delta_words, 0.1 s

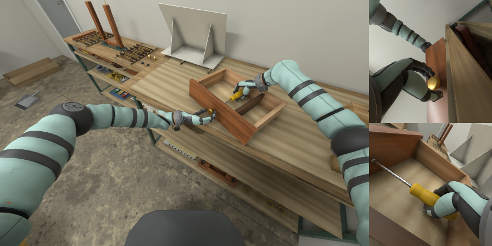R 254 425 468, -18 97 -13, -56 1 83, 0, tips 12 32 104, 17 45 104, 4 41 103. L 104 404 360, 81 1 58, -54 38 75, 39, tips 12 -14 104, 20 -65 106, 5 -65 105. Base. Head 0 42. Camera 464, 0 80 60, 100 0 0

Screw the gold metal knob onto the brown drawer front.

R near 1 tipaway 0t504515495i500489496m500500500 L near 1 tipnear 21 ccw 1 tipright 16 open 1t499500500i500500500m500500500 B500500500
